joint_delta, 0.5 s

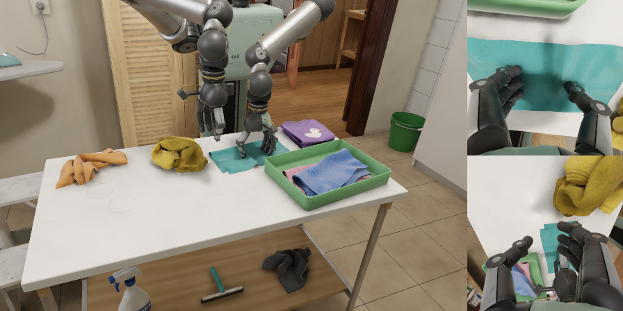R joints 135 40 -132 101 -74 30 -38, 532 -295 949, 0 0 -100, -100 -1 0, 40, tips 0 -30 145, 23 28 147, 0 28 147, -23 28 147. L joints 116 -15 -121 83 -54 30 -76, 480 -130 819, -1 0 -100, 7 -100 0, 68, tips 0 41 145, 23 -45 146, 0 -45 146, -23 -44 146. Torso joints 603. Base. Camera 1327 -592 1374, -78 36 -51, 40 92 3

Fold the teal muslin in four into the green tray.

R500500500500500500500499t500500500i500500500m500500500r500500500 L498508500509502494501511t500507500i500494500m500495500r500493500 B500500500
